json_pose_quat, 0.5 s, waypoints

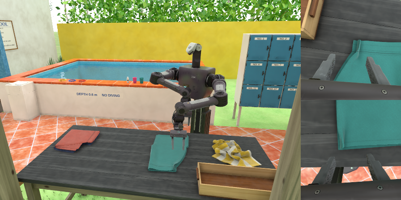R 304 74 132, 0 0 -100, 62 -78 0, 60. L 638 250 132, 42 33 -85, 62 -79 1, 60. Base. Camera 1621 918 898, -69 -65 -34, -68 73 -1
{"right": {"position": [0.304, 0.074, 0.132], "rotation": [0.000, -0.945, -0.328, 0.001], "gripper": 0.060}, "left": {"position": [0.638, 0.250, 0.132], "rotation": [0.088, -0.907, -0.315, -0.264], "gripper": 0.060}, "base": [0.000, 0.000, 0.000]}

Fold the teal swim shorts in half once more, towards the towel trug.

{"right": {"position": [0.309, 0.031, 0.122], "rotation": [-0.006, -0.901, -0.434, -0.005]}, "left": {"position": [0.559, 0.209, 0.121], "rotation": [0.081, -0.971, -0.035, -0.221]}}
